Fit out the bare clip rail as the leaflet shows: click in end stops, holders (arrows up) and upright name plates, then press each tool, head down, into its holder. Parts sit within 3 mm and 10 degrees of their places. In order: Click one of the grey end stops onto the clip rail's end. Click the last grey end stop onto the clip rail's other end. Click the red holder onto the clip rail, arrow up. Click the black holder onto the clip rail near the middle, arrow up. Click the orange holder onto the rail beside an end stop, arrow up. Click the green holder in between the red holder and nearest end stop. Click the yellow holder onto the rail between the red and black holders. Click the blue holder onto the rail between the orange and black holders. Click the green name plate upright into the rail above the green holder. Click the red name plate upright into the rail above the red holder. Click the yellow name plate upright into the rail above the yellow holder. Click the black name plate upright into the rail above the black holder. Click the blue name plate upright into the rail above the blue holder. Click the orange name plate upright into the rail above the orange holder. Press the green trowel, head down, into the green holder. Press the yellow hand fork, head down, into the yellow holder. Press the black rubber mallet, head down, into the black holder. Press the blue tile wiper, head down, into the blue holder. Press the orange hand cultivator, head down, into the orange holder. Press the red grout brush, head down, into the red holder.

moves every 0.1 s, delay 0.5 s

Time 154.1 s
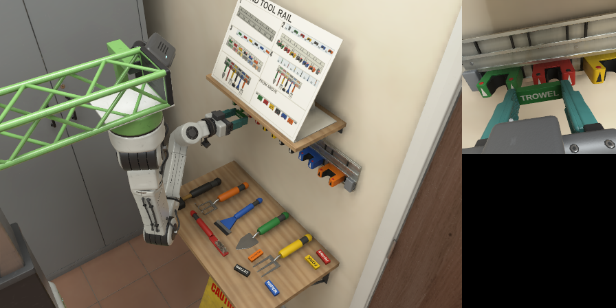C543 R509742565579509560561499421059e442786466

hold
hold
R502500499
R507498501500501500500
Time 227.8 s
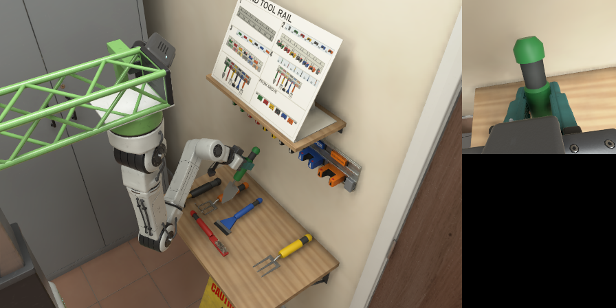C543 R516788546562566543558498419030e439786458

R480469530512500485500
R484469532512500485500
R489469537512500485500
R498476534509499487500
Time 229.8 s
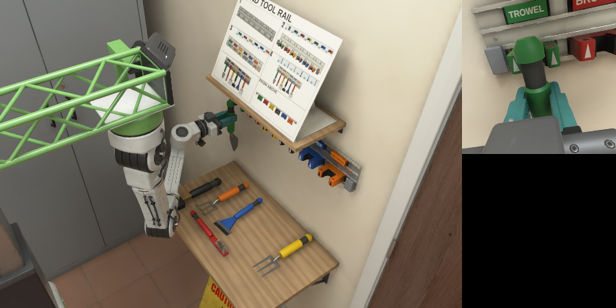C543 R502756580582500557557500418030e441785471

R517499512
R513499510
R510500507
R507499505
R505500504
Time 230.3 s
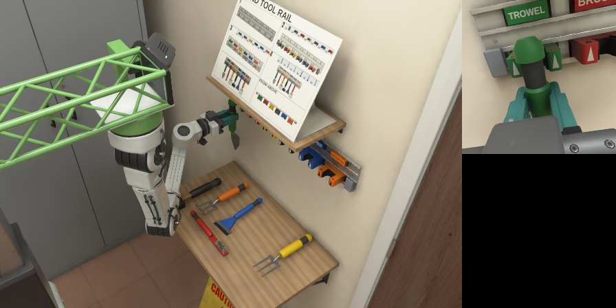C543 R506756583582500557557500418030e443785474

R503500502
hold
R501499501
R500499500
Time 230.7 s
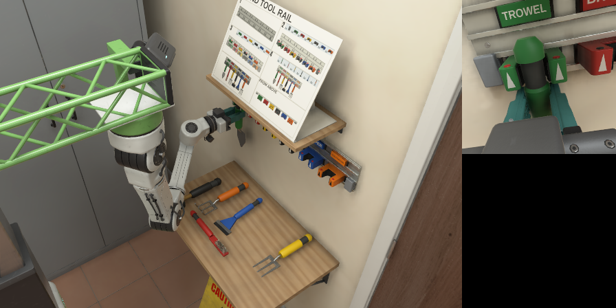C543 R511755586582500558558500418030e445784477

hold
hold
R500499500500500499515
hold
hold
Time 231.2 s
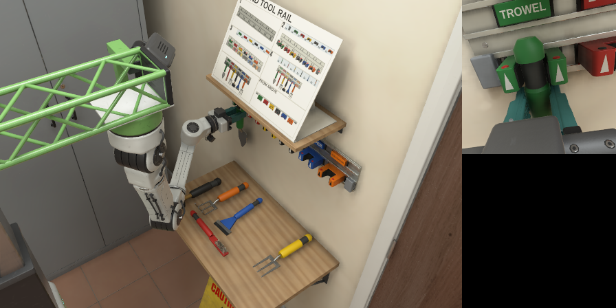C543 R512756587582500558558500418030e445784477

hold
R500501500
hold
R494500496
R484499488
R479504476499500503500
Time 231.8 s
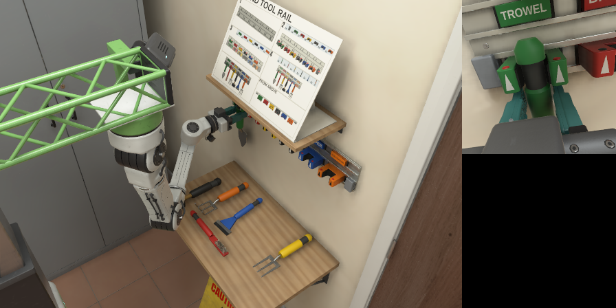C543 R512755587582500558558499418043e445784477

R484511463496500507500
R496519455493500510500
R510524453491500511500
R521528453490501513500e494500467
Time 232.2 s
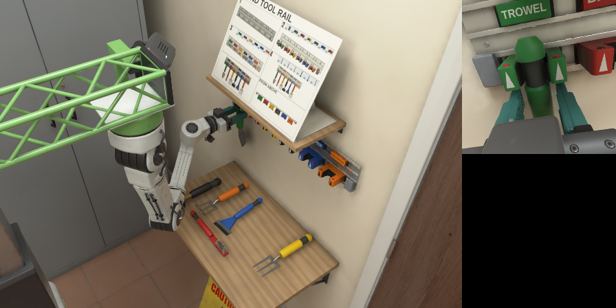C543 R510756586582499558558499418045e445784477

R525529454490501514500
R526530456489500514500
R528530457489500515500
R528531458489500515500
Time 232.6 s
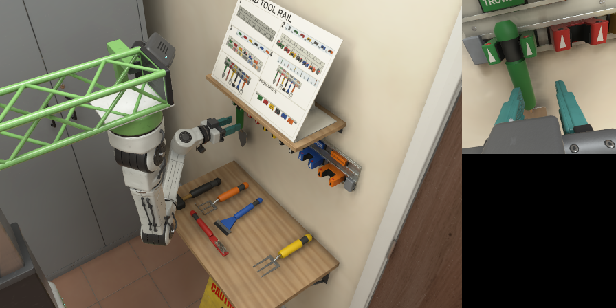C543 R505761570581512558558500419045e439786464

R529531458489500515500
R529531458488501516500
R529531459488501516500
R529531460488500516500
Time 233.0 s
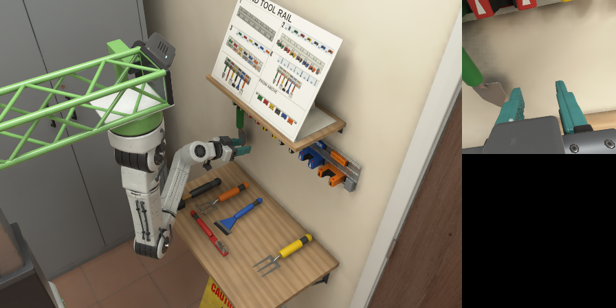C543 R517775549575539553558500418045e436785450

R529531460488500516500
R529531460489500516500
R529532461489501516500
R529533461488501515500
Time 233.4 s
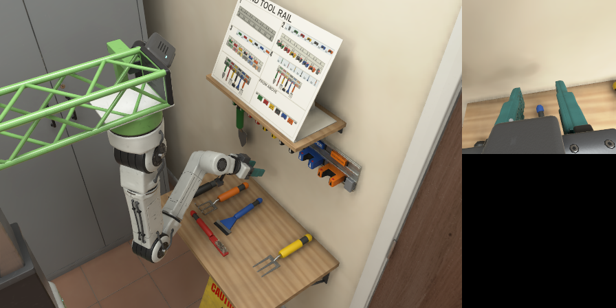C543 R527787533565560546558500418045e436785449

R529533462488500515500
R529534463489500515500
R529535464490500514500
R528537467490501513500
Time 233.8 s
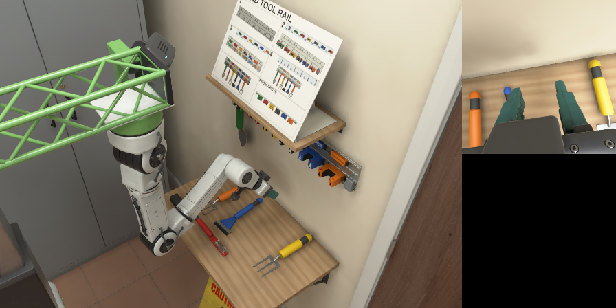C543 R539800516549580535558500418045e441786456

R526540470490501513500
R520537477491500510500
R512530487494500506500
R506519495496500503500
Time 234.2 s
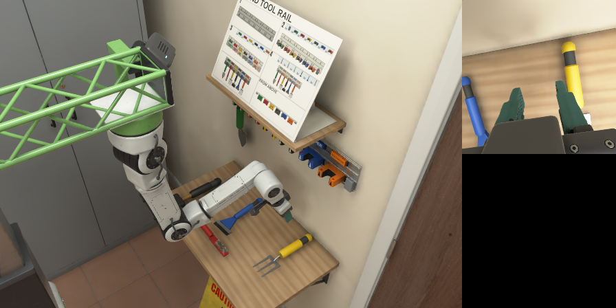C543 R551815500529593521558500419045e453784469

hold
hold
hold
hold
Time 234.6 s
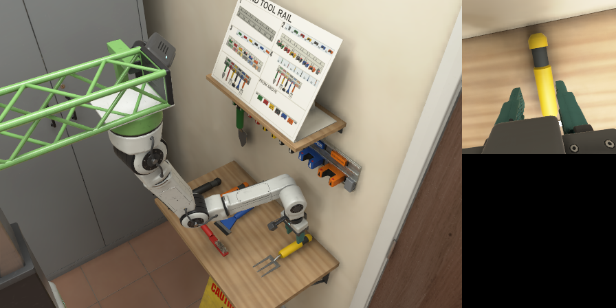C543 R560831489513599510558501419045e468779479

hold
hold
R500508500
R500517500500501499500
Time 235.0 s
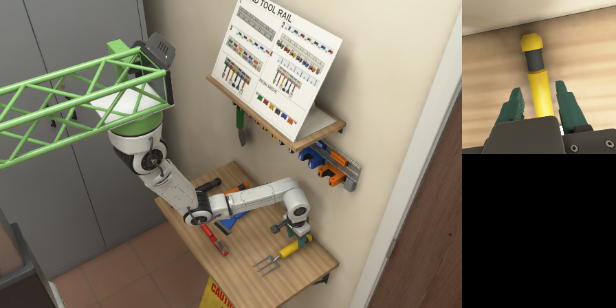C543 R561834488511599508558500418045e471778480

R501522501
R501521502
R502516502
R501511501
hold
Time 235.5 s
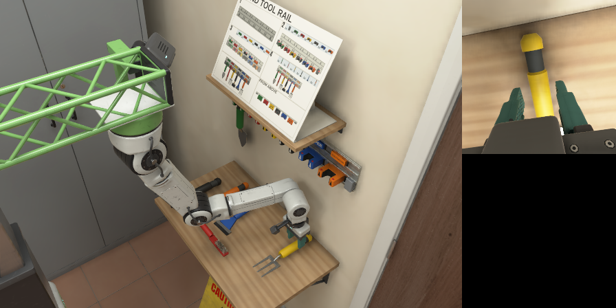C543 R561838488512599508557500418045e471778479

hold
hold
R500500500500500500460
R500500500500500500460
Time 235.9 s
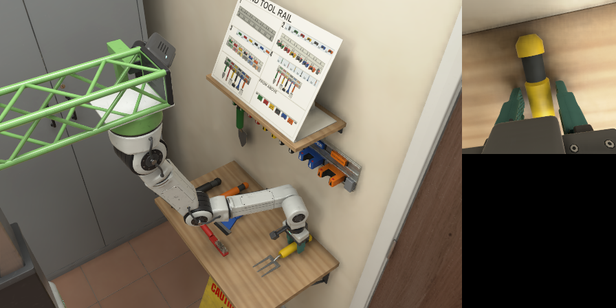C543 R562844489512599508557499418045e471778480

R500500500500500500460
hold
R500499500
R500499500501500500461
hold
R500500500500500500500
R500494500
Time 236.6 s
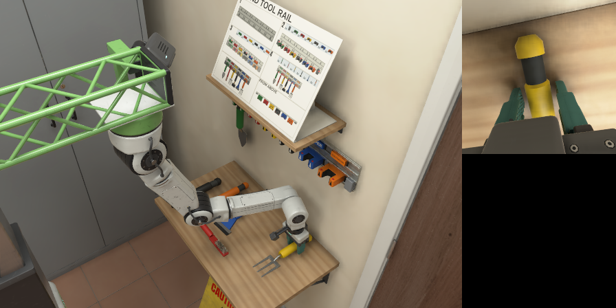C543 R562845489512599508557499418045e471778480

R499484499
R497470500
R492457503501500499500
R488452508503500496500
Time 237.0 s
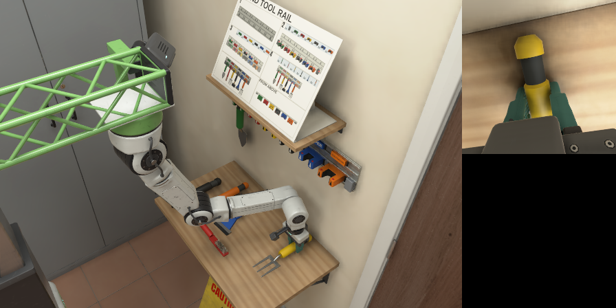C543 R562845489512599508557500418031e472778480

R485454511507500491500
R484459514510500487500
R484462516511500485500
R484465517512500484500
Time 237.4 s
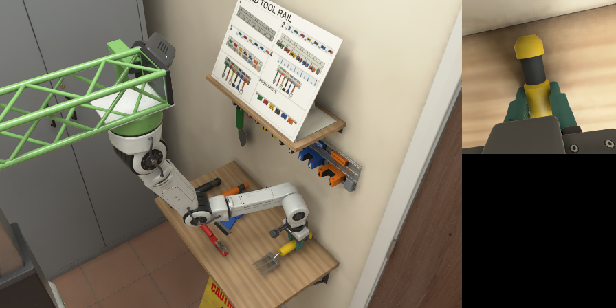C543 R562839489512599508557500418030e470778479

R484467517512500484500
R484468516511500485500
R484468517511500485500
R484469517512500485500
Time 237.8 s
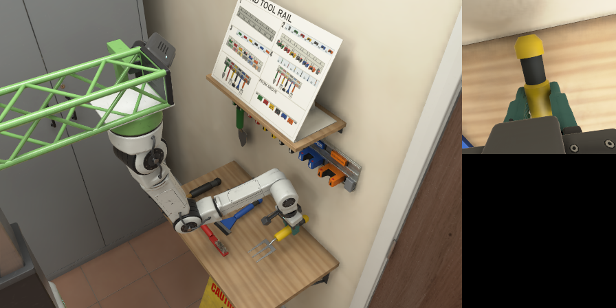C543 R556820493524596516557499418030e460782474

R484470518512499484500e476498464
R484470518511499484500
R484470518511500484500
R484470518512500485500
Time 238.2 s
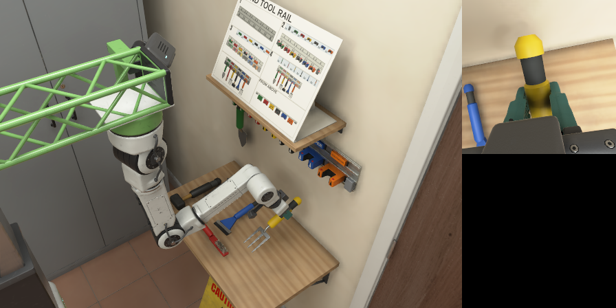C543 R549806500545584530557499417030e446785461

R483470518512500485500
R483470519511500484500
R483470519511500484500
R484470520511500484500
